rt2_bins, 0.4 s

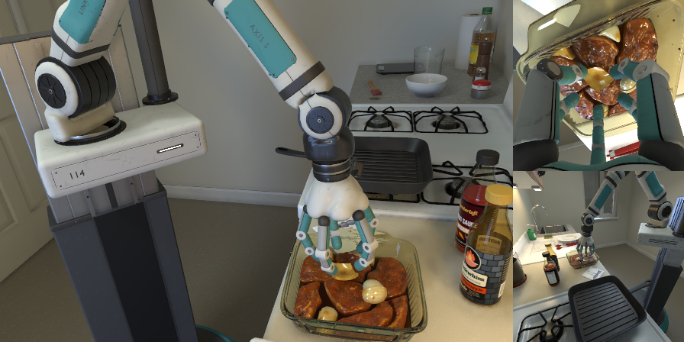R 497 311 979, 12 2 -99, 89 -44 10, 59, tips 0 -37 147, 36 -12 146, 22 31 146, -22 30 147, -36 -12 146. Camera 946 -48 1440, -81 38 -45, 47 88 -10

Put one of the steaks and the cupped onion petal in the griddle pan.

0 129 126 104 128 128 128 160 128 128 128 128 128 128 128 128 128 128 128 128 128 128 128
